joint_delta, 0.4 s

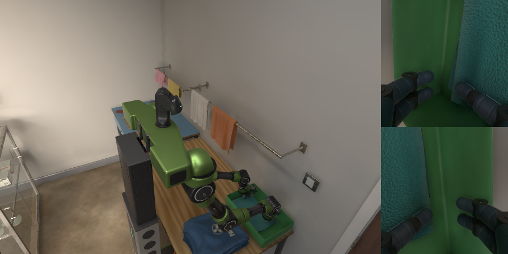R joints 3 23 63 6 -81 -9, 708 -222 54, 70 13 -70, 71 0 71, 29, tips 0 -23 145, 12 23 146, -12 23 147. L joints -23 30 52 0 -76 21, 700 -10 54, 71 -5 -71, -71 0 -71, 26, tips 0 22 145, 12 -22 146, -12 -21 146. Torso joints 694. Base. Camera -268 -778 1349, 41 73 -54, 88 -48 3

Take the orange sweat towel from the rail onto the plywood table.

R499492530497480506505t500497500i500502500m500502500 L502487537506480492509t500505501i500496500m500496500 B500500500
